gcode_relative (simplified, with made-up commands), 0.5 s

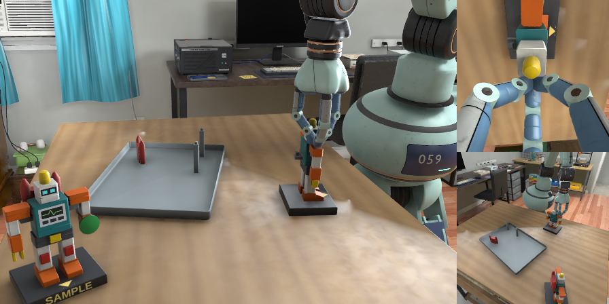R 273 -387 152, -1 0 -100, 56 83 0, 0, tips 0 -7 146, 6 3 147, -6 3 146. Base. Camera 1053 -667 423, -93 14 -35, 14 99 1

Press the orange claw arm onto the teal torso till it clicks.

G91 G1 X0.2 Y-0.7 Z-2.2 A0.0 B0.0 C0.0 S26.7
M100 (thumb) 0.0 7.2 -6.0
M100 (index) -8.4 -4.5 -9.9
M100 (middle) 8.9 -5.2 -9.3
